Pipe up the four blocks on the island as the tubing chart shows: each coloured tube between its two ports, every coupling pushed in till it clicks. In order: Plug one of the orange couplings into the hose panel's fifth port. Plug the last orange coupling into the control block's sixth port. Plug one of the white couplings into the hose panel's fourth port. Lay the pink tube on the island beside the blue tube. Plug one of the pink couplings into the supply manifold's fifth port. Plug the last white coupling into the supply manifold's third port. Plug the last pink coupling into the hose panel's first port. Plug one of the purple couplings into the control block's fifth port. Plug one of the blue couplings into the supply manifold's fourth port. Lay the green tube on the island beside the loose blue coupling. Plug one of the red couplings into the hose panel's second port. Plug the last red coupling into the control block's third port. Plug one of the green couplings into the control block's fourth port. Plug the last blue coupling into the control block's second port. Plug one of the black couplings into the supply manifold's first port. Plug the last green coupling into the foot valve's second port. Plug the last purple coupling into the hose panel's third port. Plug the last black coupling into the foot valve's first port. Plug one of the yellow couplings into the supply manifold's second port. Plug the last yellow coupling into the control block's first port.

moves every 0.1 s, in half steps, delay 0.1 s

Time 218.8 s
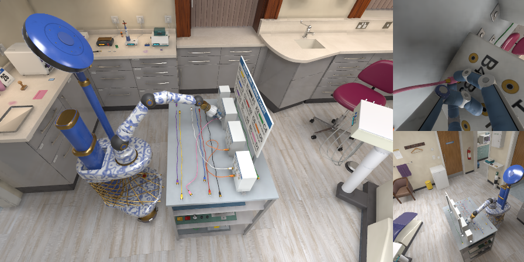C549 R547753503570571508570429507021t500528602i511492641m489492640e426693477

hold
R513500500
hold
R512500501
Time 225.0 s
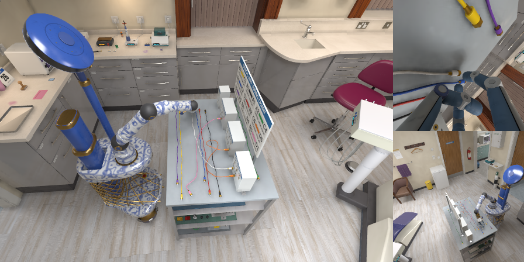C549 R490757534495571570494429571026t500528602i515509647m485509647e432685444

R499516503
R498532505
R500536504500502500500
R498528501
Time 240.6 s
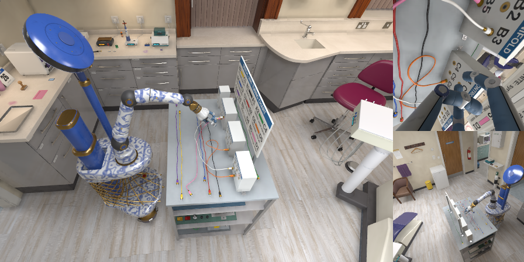C549 R526728459569571489571430488026t500529603i515508647m485508646e404670455

R459498393498526501500
R460498392498528501500
R461500394498528501500
R461500394498528501500
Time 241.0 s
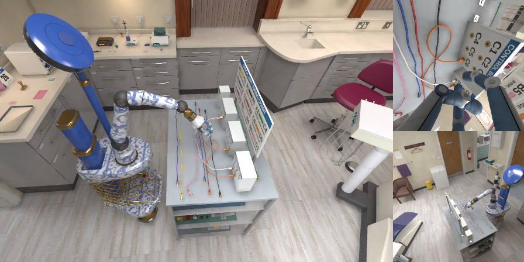C549 R519728439567571478567430477026t500528603i515508647m485508646e399668450

R461498394500526500500
R461498394500526500500e484494486
R461500394498528501500
R462500396498528501500
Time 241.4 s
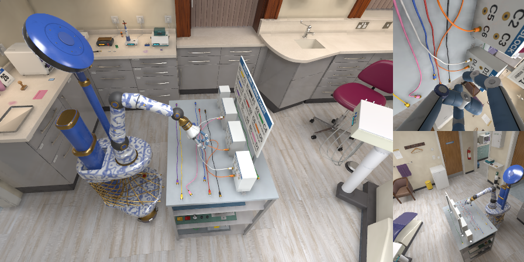C549 R510728413560571464561430463026t500529603i515508647m485508646e393666445

R463500393500526500500
R463504393500526500500
R462510396498526501500
R463520398498526501500
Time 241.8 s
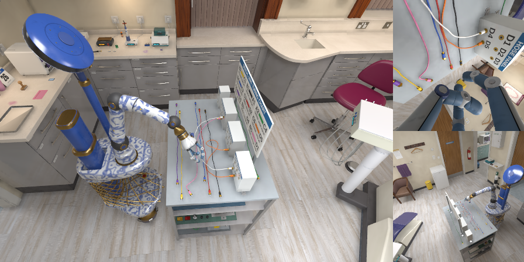C549 R503729393554571455554430453026t500529603i515508647m485508646e393665443

R465534401498526501500
R467552409497526499500
R470566421497526499500
R474576430500522500500
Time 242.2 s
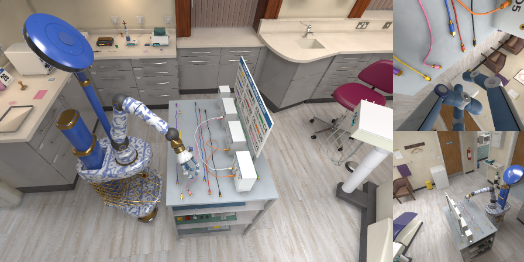C549 R495738372544571445544430445026t500529603i515508647m485508646e399667443

R479582439500516500500
R484574459
R490560480
R497534495500500500500
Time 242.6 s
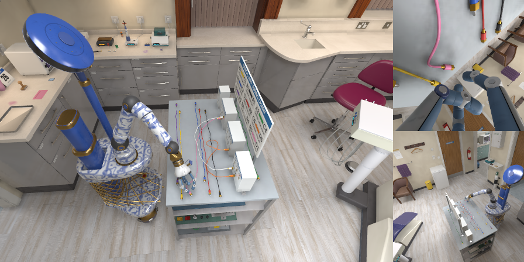C549 R491754361538571441539430441026t500529603i515508647m485508646e411671444

R500512500
hold
hold
R501516506500504500500
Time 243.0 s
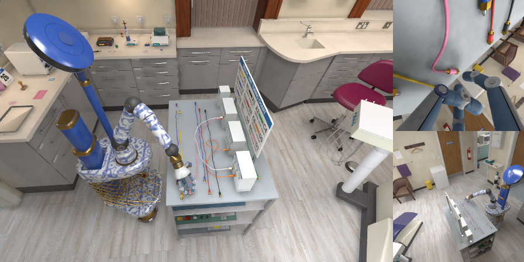C549 R491757360538571441539430440026t500529603i515508647m485508646e414673444

R501532511500508500500
R502538508
R501530502
R500518500
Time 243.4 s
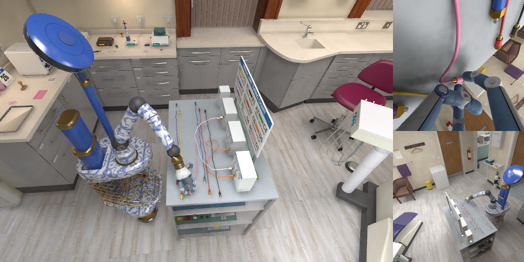C549 R491763362536571439537430439026t500529603i515508647m485508646e418675447

hold
hold
Ri501496500m500497500
Ri493492500m508493500
Ri485488492m516489492
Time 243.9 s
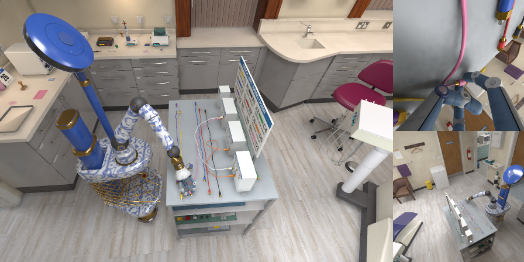C549 R491764362536571439536429439027t500528603i514510647m485510647e419676448

hold
Ri489489492m511490492
Rm509492494
Ri490491494
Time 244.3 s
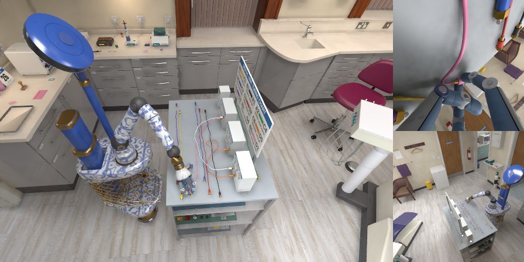C549 R491764362537570439536429440021t500529603i512507646m489507646e419676448

Rm508493495
hold
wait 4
R498504501t500500498
R498502501t500500499
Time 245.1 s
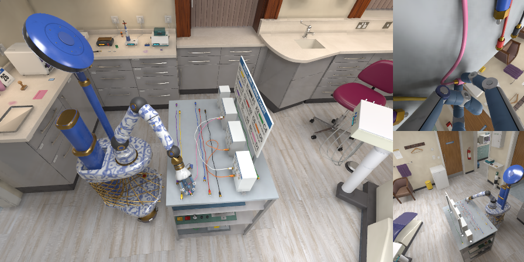C549 R491764362537570439536429440021t500529602i512507646m489506646e419676448

R498502501
Rt500500501m509495495
Ri490494494
hold
Ri491496496m512495495
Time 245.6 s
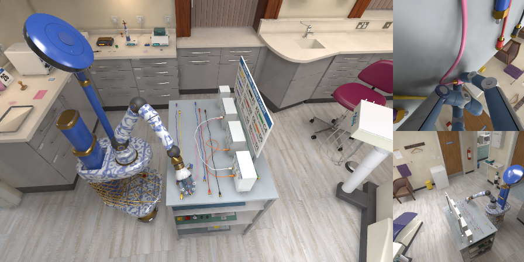C549 R491763362537571439536429439020t500529602i511505646m488505646e419676448

Ri484493492m516494493
Rt500500499
hold
hold
